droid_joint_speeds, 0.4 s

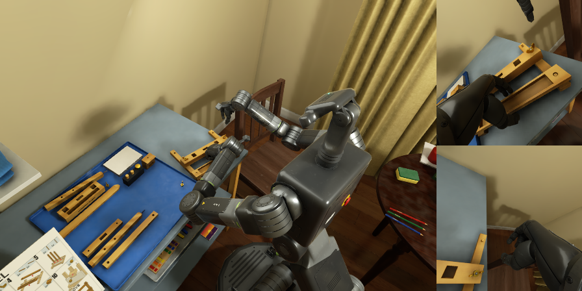R joints 47 18 -28 89 9 -95 43, 595 -211 111, 0 0 -100, 93 -37 0, 13, tips 15 28 124, 15 66 125, 6 44 75, -10 40 66, -21 39 60. L joints 53 12 -71 98 18 -88 68, 471 -36 31, -1 -1 -100, -100 7 1, 48, tips 15 -14 124, 24 -78 125, 6 -78 125, -10 -41 61, -21 -40 56. Torso joints 299. Base. Camera -166 699 1137, 46 -53 -72, -70 -71 7

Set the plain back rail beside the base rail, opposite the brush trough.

[0.00, 0.00, 0.00, 0.00, 0.00, 0.00, 0.00, 0.87, 0.000, 0.000, 0.000, 0.000, 0.000, 0.000, 0.000, 0.000, 0.000, 0.000, 0.000, 0.000, 0.000, 0.000, 0.000, 0.05, -0.01, 0.05, 0.06, 0.05, -0.10, -0.02, 0.50, 0.000, 0.000, 0.000, 0.000, 0.000, 0.000, 0.000, 0.000, 0.000, 0.000, 0.000, 0.003, -0.001, 0.000, 0.004, 0.000, 0.000, 0.000, 0.000]
